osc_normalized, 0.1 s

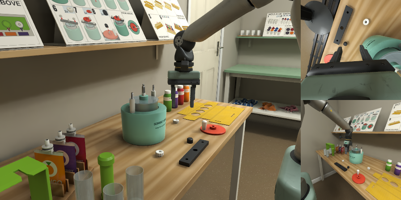R 480 76 167, -4 8 -100, 84 54 1, 56. Camera 102 858 424, 53 -80 -27, -83 -55 0

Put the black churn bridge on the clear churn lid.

[-0.087, -0.005, -0.105, 0.134, 0.049, -0.159, -0.01]
